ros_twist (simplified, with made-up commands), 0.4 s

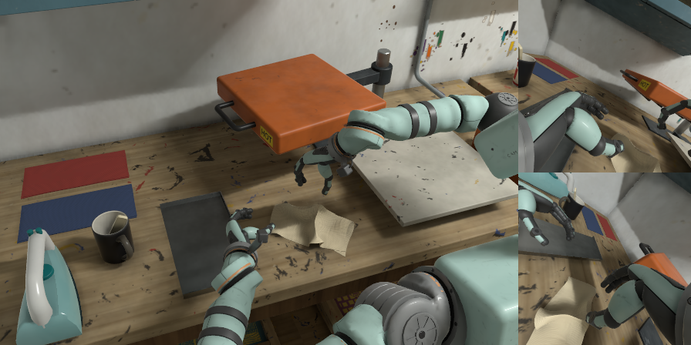R 489 183 144, 0 0 -100, 80 60 0, 46, tips 12 10 104, 17 69 105, 3 68 105. L 448 323 119, 50 -83 -26, -86 -52 0, 50, tips 12 -8 104, 18 -71 105, 4 -71 105. Camera -271 556 832, 75 -24 -61, -32 -95 -1

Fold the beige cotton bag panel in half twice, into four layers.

right_twist: {linear: {x: -0.019, y: -0.016, z: -0.143}, angular: {x: 0.00, y: -0.01, z: 0.55}}
right_gripper: {position: 0.046}
right_thumb: {thumb_x: 0.000, thumb_y: 0.000, thumb_z: 0.000}
right_index: {index_x: 0.000, index_y: 0.000, index_z: 0.000}
right_middle: {middle_x: 0.000, middle_y: 0.000, middle_z: 0.000}
left_twist: {linear: {x: 0.000, y: 0.000, z: 0.000}, angular: {x: 0.00, y: 0.00, z: 0.00}}
left_gripper: {position: 0.050}
left_thumb: {thumb_x: 0.000, thumb_y: 0.000, thumb_z: 0.000}
left_index: {index_x: 0.000, index_y: 0.000, index_z: 0.000}
left_middle: {middle_x: 0.000, middle_y: 0.000, middle_z: 0.000}
